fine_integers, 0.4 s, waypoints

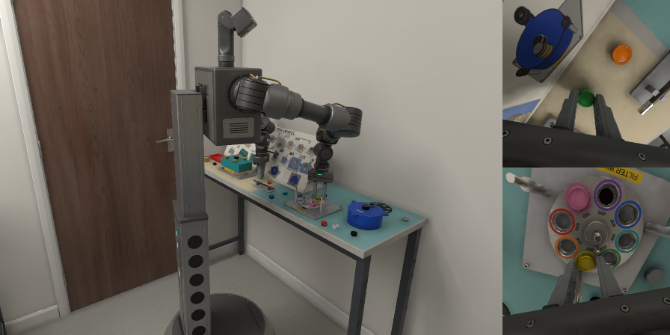R 475 -63 53, 0 0 -100, -73 68 0, 29. L 344 346 28, 0 0 -100, -74 -67 0, 24. Base. Camera -311 -1300 639, 32 90 -30, 94 -34 1
47536,-6314,5276,12577,-28761,-19,2939,34395,34574,2850,28657,-12759,19,2354,0,0,0

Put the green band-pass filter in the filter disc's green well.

44448,-8202,10178,12605,-28751,-19,3939,36128,28655,6528,28725,-12682,73,1374,-3,0,4
